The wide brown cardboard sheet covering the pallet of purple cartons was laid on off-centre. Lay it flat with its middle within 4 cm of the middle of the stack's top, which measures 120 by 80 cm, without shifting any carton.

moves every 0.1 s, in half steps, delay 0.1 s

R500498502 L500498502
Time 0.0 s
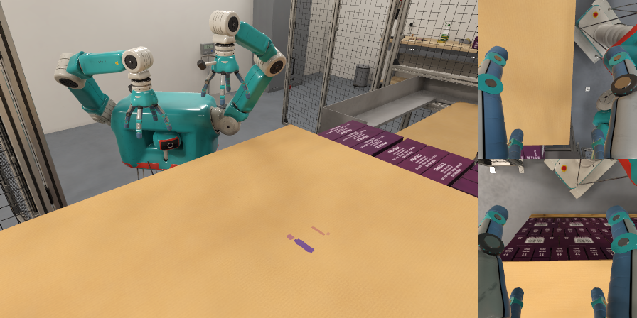C529 R425600483501600500599499489126t500427623i572500623m500572623r428500623e360562511 L489575493499600500400499510126t500573623i573500623m500427623r427500623e529557543

L511504495
L526514485
L550528472
L570542458
L582550452
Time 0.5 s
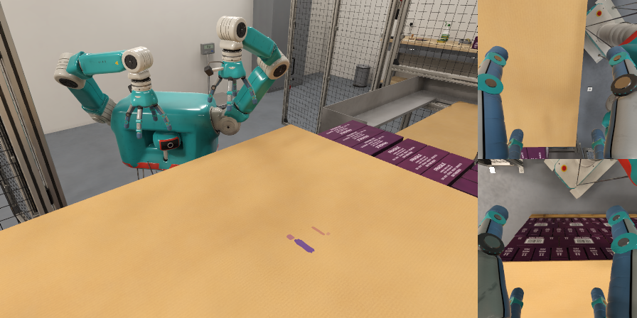C529 R425600483501600500599499490126t500427623i572500623m500572623r428500623e360562511 L497580488499600500400499510126t500573623i573500623m500427623r427500623e532560541

L583550450
L582550452
L582550452
L585550450
L585550450
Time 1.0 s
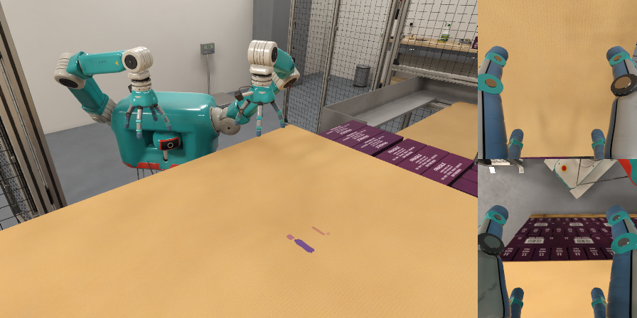C529 R425600483501600500599499490126t500427623i572500623m500572623r428500623e360562511 L517593475499600500400499510126t500573623i573500623m500427623r427500623e542568537

L583550450
L583550450
L582550452
L582550452
L583550450500500500500
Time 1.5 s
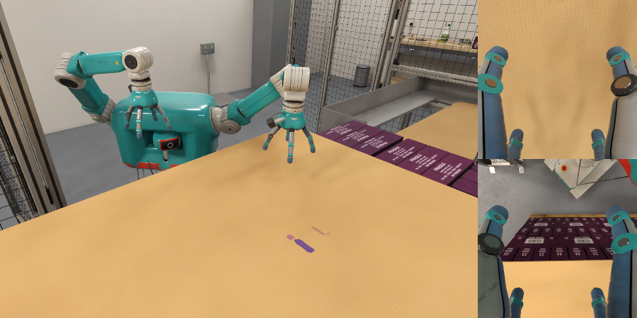C529 R425600483501600500599499490126t500427623i572500623m500572623r428500623e360562511 L542609459499600500400499510126t500573623i573500623m500427623r427500623e544574530

L583550450
L570540458
L550528472
L528514485
hold
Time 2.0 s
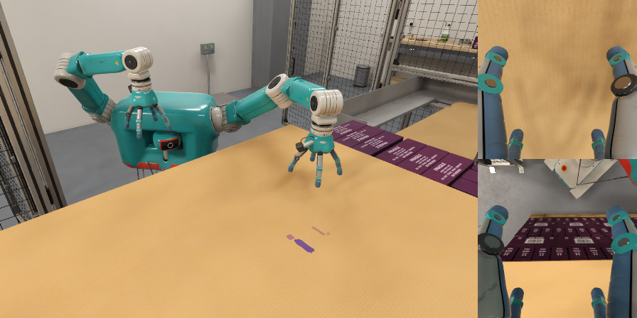C529 R425600483501600500599499490126t500427623i572500623m500572623r428500623e360562511 L559620448499600500400499510126t500573623i573500623m500427623r427500623e539579517

hold
hold
L500498500
hold
L502508502
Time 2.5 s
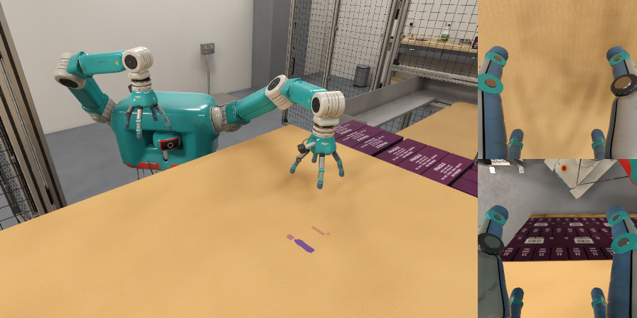C529 R425600483501600500599499490126t500427623i572500623m500572623r428500623e360562511 L560621447499600500400499510126t500573623i573500623m500427623r427500623e539580515

L511552509
L527586524
L566562552
L598518574
R508498499 L606470573
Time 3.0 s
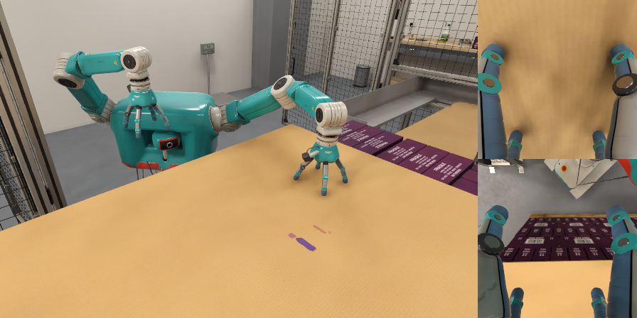C529 R424600484501600500599499490126t500427623i572500623m500572623r428500623e360562511 L568630453500600499400500510126t500576622i576500622m500425622r425500622e546582521

L587420559t500495502i495500502m500503501r503500501
L542418533i497500501
L508456515t500499500i499500500m500501500r501500500
L503490504t500501500m500499500r499500500
Li501500500r499500500
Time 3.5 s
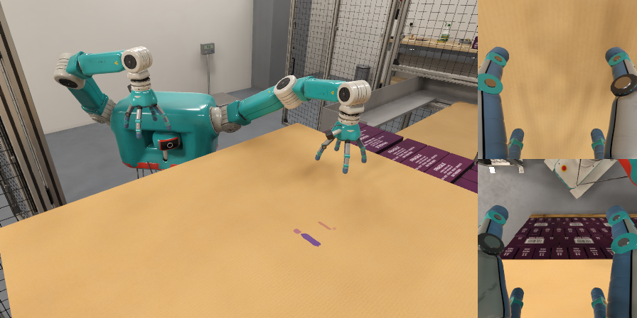C529 R425600483501600500599499490126t500427623i572500623m500572623r428500623e360562511 L582618463499600499400499510126t500572623i572500623m500428623r428500623e548583524

L498494500
L478494485
L454500466
L434510450e483496478
L421520440e477498471
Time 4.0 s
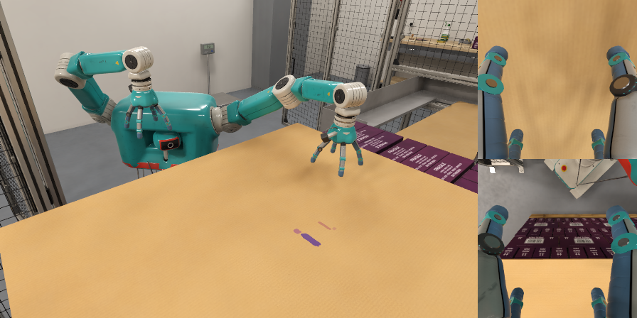C529 R425600483501600500599499490126t500427623i572500623m500572623r428500623e360562511 L576618458499600500400499510126t500573623i573500623m500427623r427500623e546582522

L430530445e479500473
L447536459
L481548490
L520558521
L568542557
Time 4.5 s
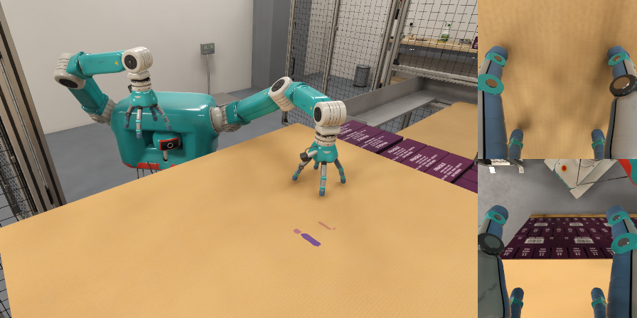C529 R425600483501600500599499490126t500427623i572500623m500572623r428500623e360562511 L563629449499600500400499509126t500573623i574500623m500427623r427500623e543582518

L610524590502500500500
L620484591t500496501i496500501m500502501r503500501
L601432579t500494502i495500502m500503501
L558412549t500497501
L519442525i499500500m500501500
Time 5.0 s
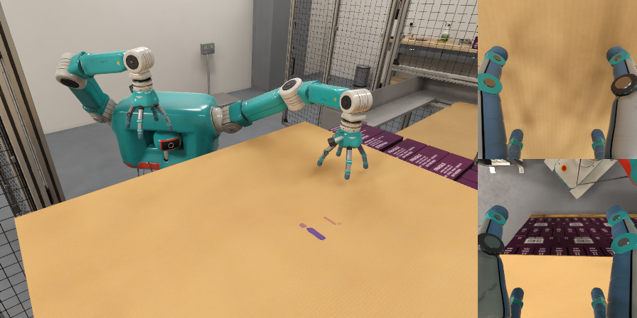C529 R425600483501600500599499490126t500427623i572500623m500572623r428500623e360562511 L587621467499600499400499510126t500572623i572500623m500428623r428500623e552585528

Lt500501500
L506498503i501500500m500499500r499500500
hold
hold
L462498467
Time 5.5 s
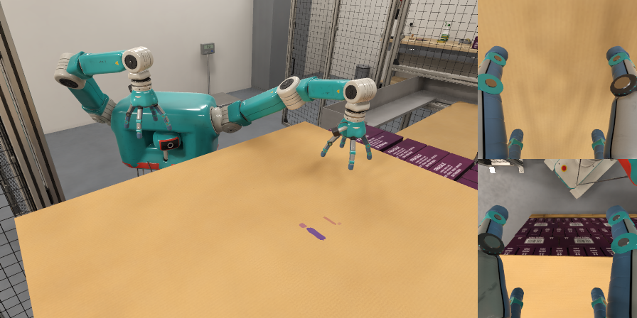C529 R425600483501600500599499490126t500427623i572500623m500572623r428500623e360562511 L588617468499600499400499510126t500573623i573500623m500427623r427500623e550584527

L424502432r501500500
L409512420
L421530434
L463564471
L507584509
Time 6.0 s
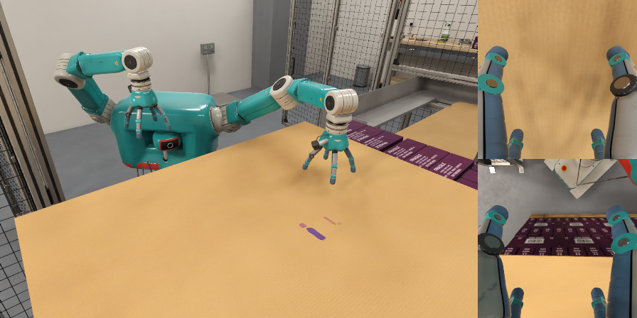C529 R425600483501600500599499490126t500427623i572500623m500572623r428500623e360562511 L570623453499600500401500510126t500573623i573500623m500427623r428500623e544582520

L549560544
L576518568
L591468576e533520540
L582420569t500496502i496500502m500502501
L542424539t500498501i497500501r501500501
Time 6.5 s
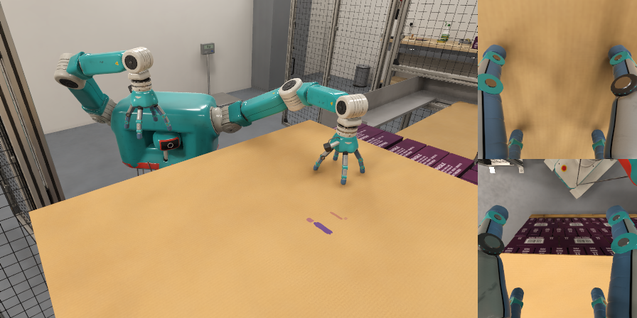C529 R426600483501600500599499490126t500427623i572500623m500572623r428500623e360562511 L585626465499600499400499510126t500574623i574500623m500427623r427500623e552586529

L508460515i499500500
hold
hold
hold
hold
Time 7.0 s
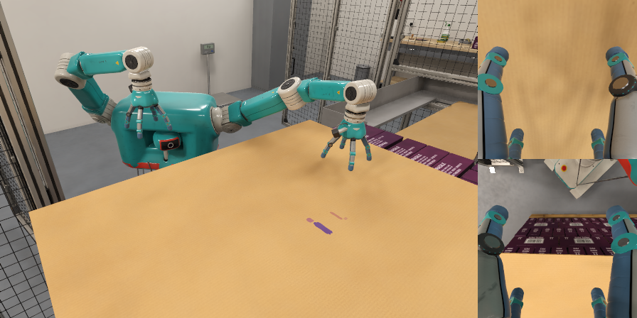C529 R425600483501600500599499490126t500427623i572500623m500572623r428500623e360562511 L588618469499600499400499510126t500572624i572500623m500428624r428500623e551585528

L500496500
L500494502
hold
hold
hold
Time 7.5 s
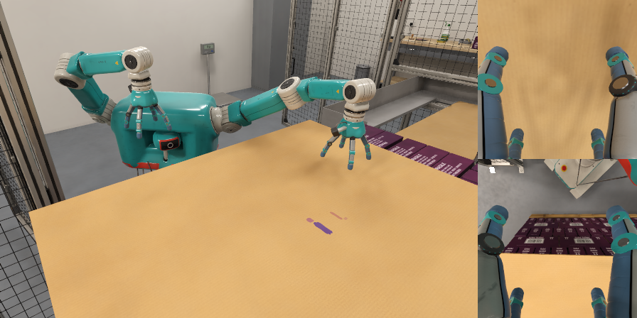C529 R425600483501600500599499490126t500427623i572500623m500572623r428500623e360562511 L588618469499600499400499510126t500572624i572500623m500428624r428500623e551585528

L460498465
L418500431
L403512422
L419530434
L463564469
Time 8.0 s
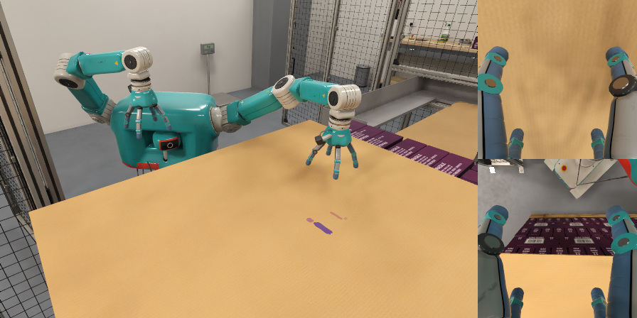C529 R425600483501600500599499489126t500427623i572500623m500572623r428500623e360562511 L572620455500600500401500510126t500572624i572500623m500428624r428500623e546582522

L509584509
L553560547
L582522571t500499500m500501500
L603478579
L599430577
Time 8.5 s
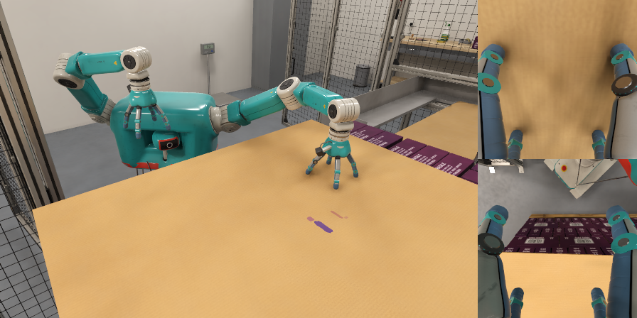C529 R424600483501600500599499490126t500427623i572500623m500572623r428500623e360562511 L579629462500600499401500510126t500575622i575500622m500427623r426500623e551585527

L556428549i498500501
L516460520
hold
hold
hold
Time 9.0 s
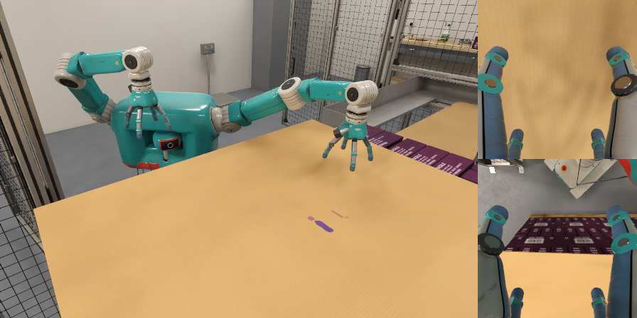C529 R425600483501600500599499490126t500427623i572500623m500572623r428500623e360562511 L590620470499600499400499510126t500572623i572500623m500428623r427500623e552585528

hold
L456506482
L421522468e513502526
L449552486e527524529
L508578517e540546535
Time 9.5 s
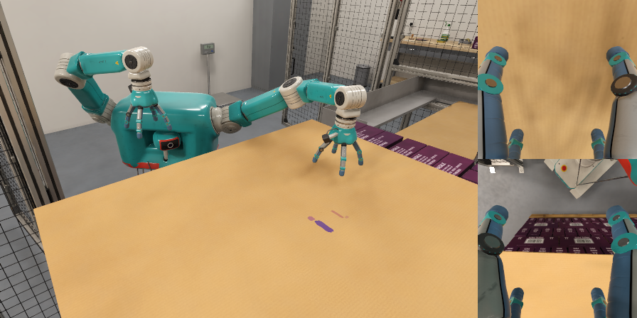C529 R425600483501600500599499490126t500427623i572500623m500572623r428500623e360562511 L580623466500600500401500510126t500572623i572500623m500427623r427500623e553585531

L568560555
L602520585
L601486581
L579444560i496500502
L549420542t500498501m500501501
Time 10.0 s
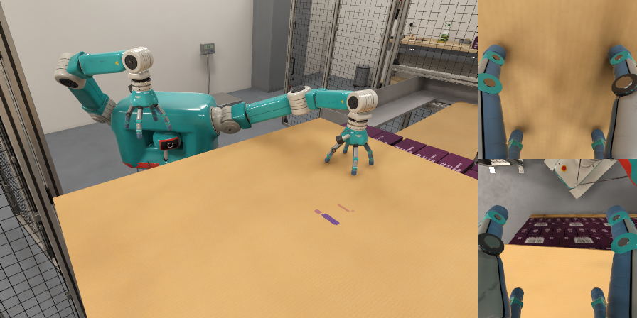C529 R425600483501600500599499490126t500427623i572500623m500572623r428500623e360562511 L598628480499600500400499510126t500573623i574500623m500427623r427500623e561595540

L519440523i499500500
hold
Li501500500
Lt500501500i501500500
L485494494
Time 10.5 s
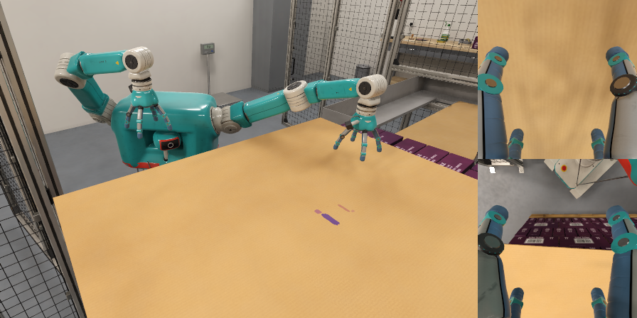C529 R425600483501600500599499490126t500427623i572500623m500572623r428500623e360562511 L603619484499600499400499510126t500572623i573500623m500427623r428500623e557589535

L449498472
L419504456
L417512456
L441530471
L484564496
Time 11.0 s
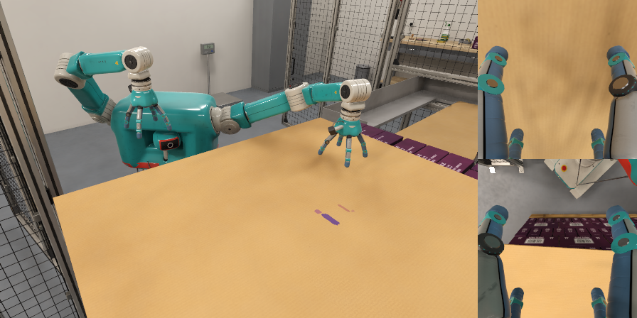C529 R425600483501600500599499490126t500427623i572500623m500572623r428500623e360562511 L588620477500600500400500510126t500573623i573500623m500427624r428500623e559591538

L531578530
L586548573e532580538
L619514601t500498500r501500500e519548527
L606476588t500496501m500501500
L569436559t500496501i496500501
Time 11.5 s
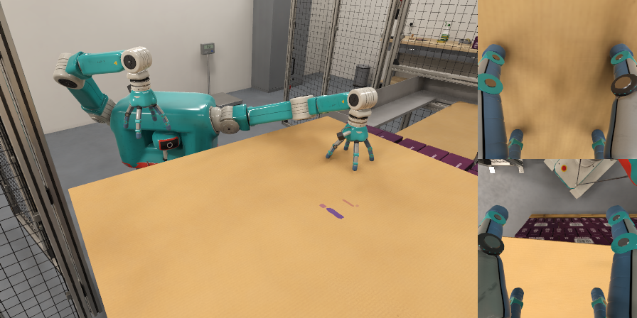C529 R425600483501600500599499490126t500427623i572500623m500572623r428500623e360562511 L602629489499600499400499510126t500575622i575500622m500427623r427500623e566605545

L534422532i498500501
L510452515
L505486505t500501500i501500500
hold
hold
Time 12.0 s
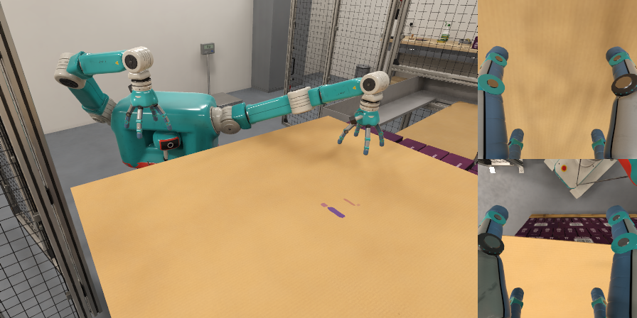C529 R425600483501600500599499490126t500427623i572500623m500572623r428500623e360562511 L610619495499600499400499510126t500573623i573500623m500428623r427500623e562595540

hold
Re501492508
Re505478525
Re508470535
Re511468538
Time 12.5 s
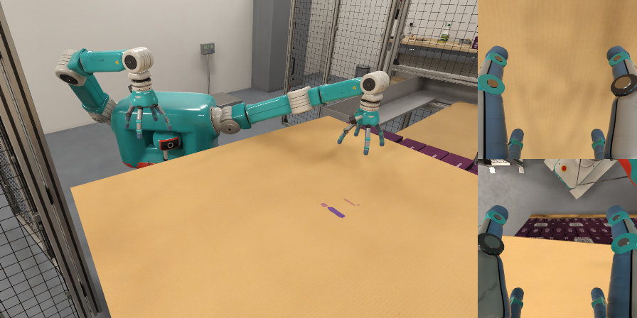C529 R425600483501600500599499490126t500427623i572500623m500572623r428500623e361560513 L609619495499600499400499510126t500573623i573500623m500428623r427500623e562595540

Re515470540
Re519472541
Re521476541
R498498500e523478539
Re524482537
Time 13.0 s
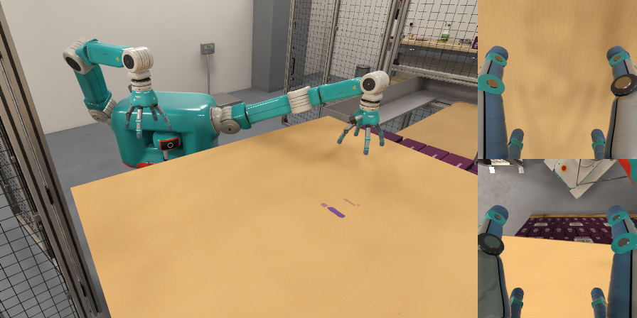C529 R425600483501600500599499490126t500427623i572500623m500572623r428500623e365552524 L609619495499600499400499510126t500573623i573500623m500428623r427500623e562595540

hold
hold
hold
R485502490500494504500
R466508478497486510500e479510475
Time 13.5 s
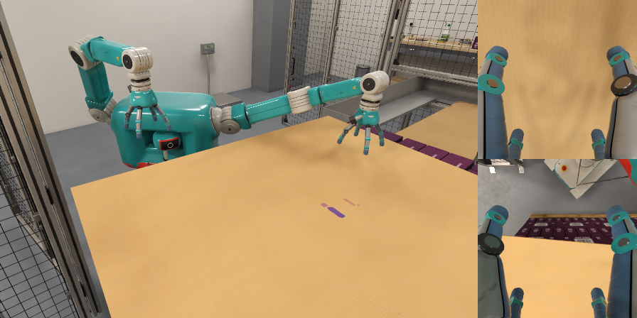C529 R425600483501600500600499490126t500427623i572500623m500572623r428500623e368550528 L609619495499600499400499510126t500573623i573500623m500428623r427500623e561595540

R444516461496478516500e461520455
R428522449496472520500e451530444
R420524444495468522500e448534445
R420522444495466522500
R420522446495468522500
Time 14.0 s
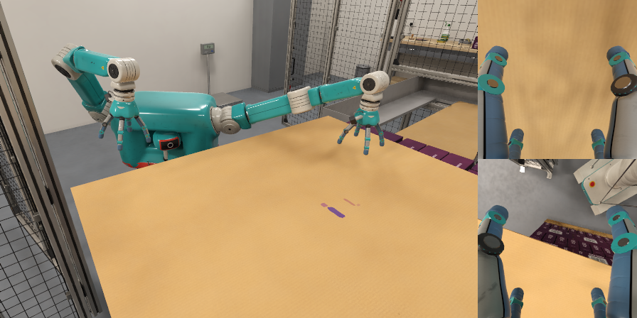C529 R409605472487599496598513511126t500427623i572500623m500572623r428500623e358556517 L609619495499600499400499510126t500573623i573500623m500428623r427500623e562595540

R422524446495468522500
R422524444495468522500
R420524444495468522500e467512490
R420524444495468522500e465510494
R424522448496468520500e465512492
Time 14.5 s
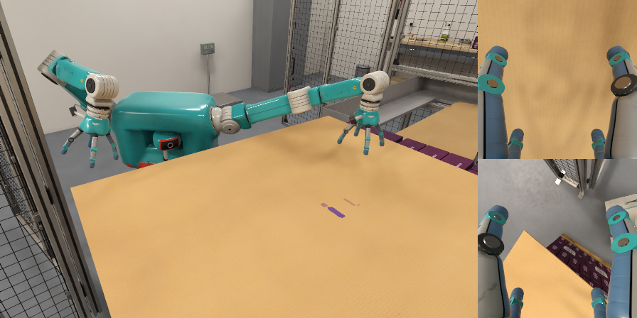C529 R384613456469594484584535541126t500427623i572500623m500572623r428500623e348560512 L609619495499600499400499510126t500573623i573500623m500428623r427500623e562595540

R440516460496476516500
R459510473497484512500
R481502488497492506500
hold
R500498502
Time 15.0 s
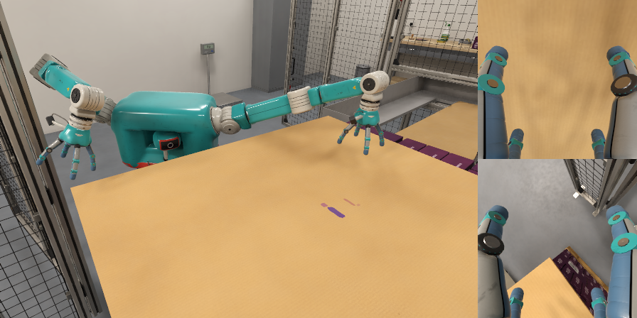C529 R372616447462590476572544553126t500427623i572500623m500572623r428500623e342563511 L609619495499600499400499510126t500573623i573500623m500428623r427500623e562595540

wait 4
R501494504
hold
R500496502
hold
hold
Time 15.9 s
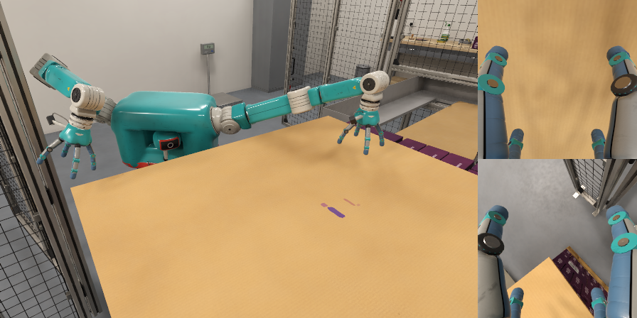C529 R372616448462590476572545553126t500427623i572500623m500572623r428500623e342562511 L609619495499600499400499510126t500573623i573500623m500428623r427500623e562595540

R469510476512504516500
R443528455525508529500
R454550462527508527500
R478558481520506519500
R506544497513504508500e531532476
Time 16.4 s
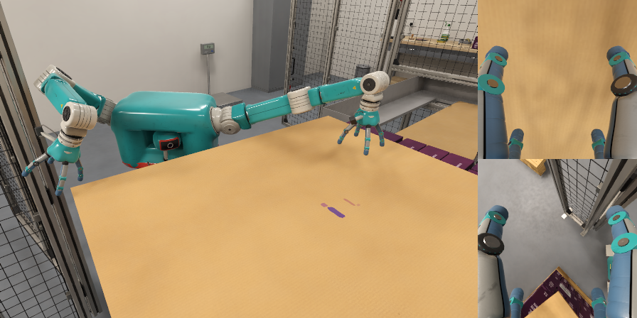C529 R363624441447585493567547557126t500427623i572500623m500572623r428500623e347570503 L609619495499600500400499510126t500573623i573500623m500428623r427500623e562595540

R533530496506502499500e536524484
R570520470489496493500e552528484
R602518442476492485500e570538484
R616516428470490478500e582548486
R607518431473490476500
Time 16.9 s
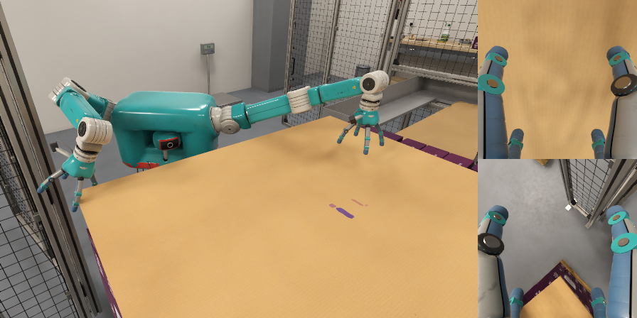C529 R379632432452587486569547555126t500427623i572500623m500572623r427500623e360579498 L609618495499600499400499510126t500573623i573500623m500428623r427500623e562595540

R524500469482494484500
R443482507
R433476518
R474488511
hold
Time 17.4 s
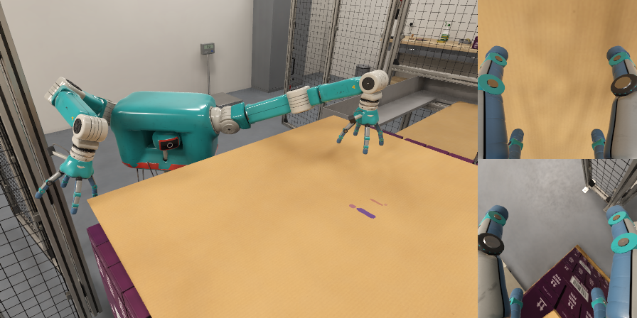C529 R378631427461589475571546553126t500427623i572500623m500572623r427500623e357579498 L609618495499600499400499510126t500573623i573500623m500428623r427500623e561595540

hold
hold
hold
hold
hold
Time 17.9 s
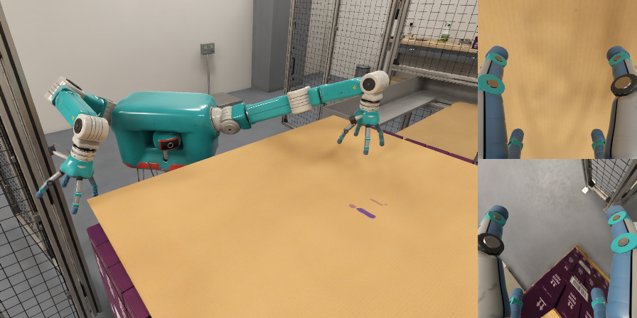C529 R379631427461589475571546553126t500427623i572500623m500572623r427500623e356579498 L609619495499600499400499510126t500573623i573500623m500428623r427500623e561595540

hold
hold
hold
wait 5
Le504504500
Le504504500
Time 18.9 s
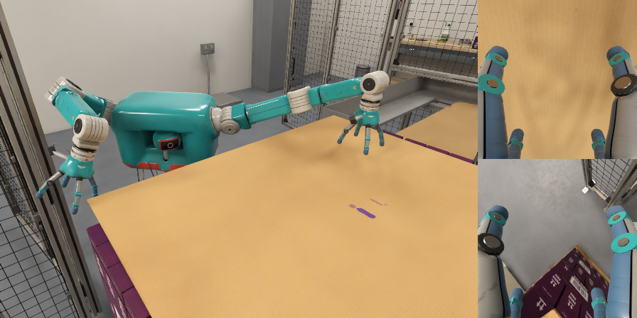C529 R379631427461589475571546553126t500427623i572500623m500572623r427500623e356579498 L609619495499600500400499510126t500573623i573500623m500428623r427500623e561595540

hold
hold
R500474502 L484486502e485454520
R500448502 L469476502e474430533
R503426504 L446460514e465412554
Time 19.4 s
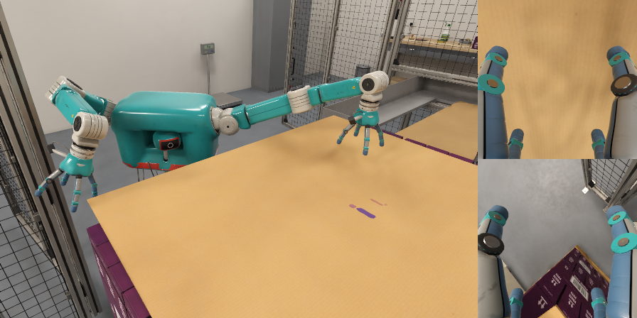C529 R379627427461589475571546553126t500427623i572500623m500572623r427500623e356578498 L608618493500600500401500512126t500573623i573500623m500428623r427500623e561594540

R511412511 L424450527e459410572
R527408525 L409444533e456418577
R543416542 L408444527
R549436544 L428452513
R544458536 L451466504
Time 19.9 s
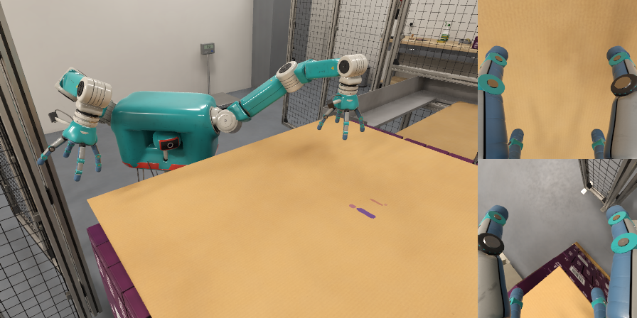C529 R386606433461589475571546553126t500427623i572500623m500572623r427500623e364572503 L588605497500600499400500510126t500573623i573500623m500428623r427500623e552576554

R527476524 L471478503
Re511492507 L488490503
hold
hold
hold
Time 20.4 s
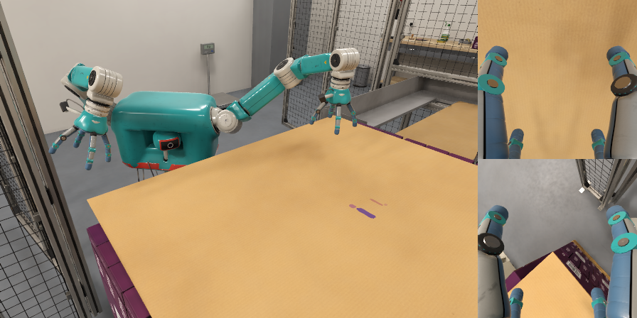C529 R391602437461589475571546553126t500427623i572500623m500572623r427500623e368569506 L583601498499600499400499510126t500573623i573500623m500428623r427500623e550573557

hold
hold
L502498500
hold
hold
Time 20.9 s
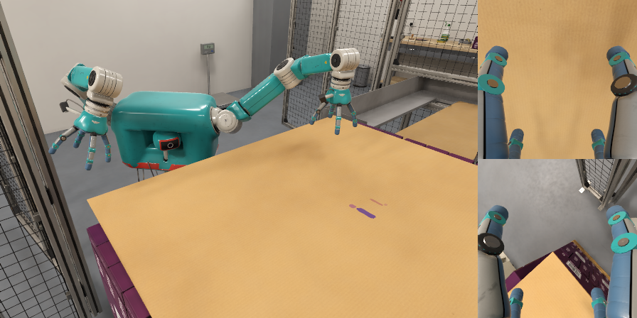C529 R391602437461589475571546553126t500427623i572500623m500572623r427500623e368569506 L583601497499600499400499510126t500573623i573500623m500428623r427500623e550573557

L500498502
hold
hold
hold
hold
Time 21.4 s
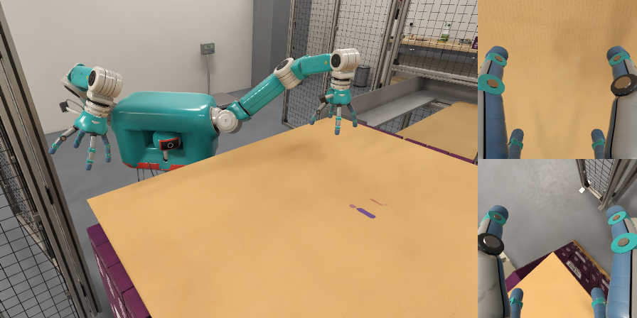C529 R391602437461589475571546553126t500427623i572500623m500572623r427500623e368569506 L583601497499600499400499510126t500573623i573500623m500428623r427500623e550573557

hold
hold
hold
hold
hold
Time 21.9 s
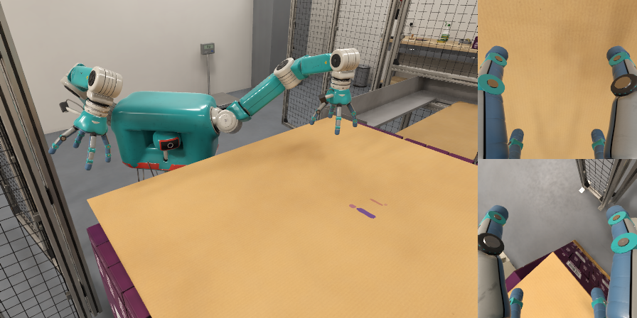C529 R391602437461589475571546553126t500427623i572500623m500572623r427500623e368569506 L583601497499600499400499510126t500573623i573500623m500428623r427500623e550573557

hold
hold
hold
hold
hold
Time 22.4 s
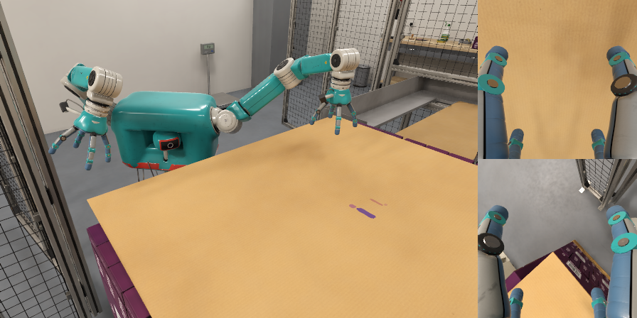C529 R391602437461589475571546553126t500427623i572500623m500572623r427500623e368569506 L583601497499600499400499510126t500573623i573500623m500428623r427500623e550573557

done
